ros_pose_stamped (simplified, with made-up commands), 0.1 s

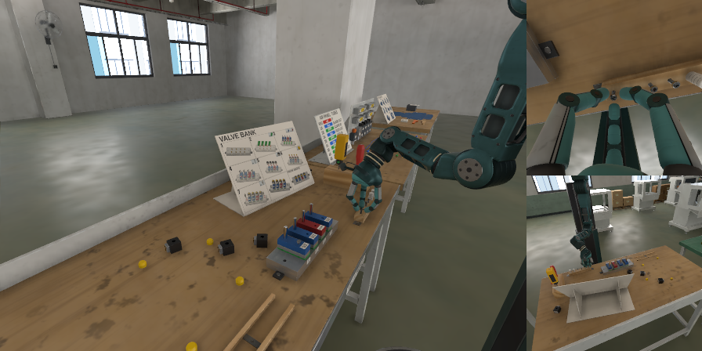R 356 -126 53, 0 0 -100, -73 -69 0, 20, tips 0 -18 152, 16 9 152, -16 9 152. Base. Camera 224 733 493, 49 -79 -38, -85 -53 1
pose: {position: {x: 0.3557, y: -0.1264, z: 0.0530}, orientation: {x: 0.919, y: -0.395, z: -0.001, w: 0.002}}
gripper: {position: 0.0198}
thumb: {thumb_x: 0.0000, thumb_y: -0.0180, thumb_z: 0.1522}
index: {index_x: 0.0158, index_y: 0.0091, index_z: 0.1524}
middle: {middle_x: -0.0159, middle_y: 0.0092, middle_z: 0.1523}
base: {forward: 0.0000, left: 0.0000, turn_left: 0.000}

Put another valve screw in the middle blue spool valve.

pose: {position: {x: 0.3559, y: -0.1267, z: 0.0506}, orientation: {x: 0.919, y: -0.395, z: 0.000, w: 0.002}}
gripper: {position: 0.0202}
index: {index_x: 0.0161, index_y: 0.0094, index_z: 0.1526}
middle: {middle_x: -0.0162, middle_y: 0.0095, middle_z: 0.1525}
base: {forward: -0.0001, left: 0.0000, turn_left: 0.000}
